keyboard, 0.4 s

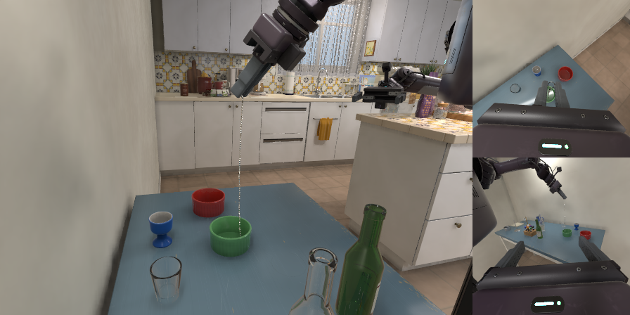R 434 61 815, -63 11 -77, -77 4 64, 110. L 11 24 473, -55 78 32, 50 0 86, 14. Camera 354, 1 31 95, 100 -3 0

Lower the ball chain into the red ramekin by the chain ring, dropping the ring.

L> r56 x3
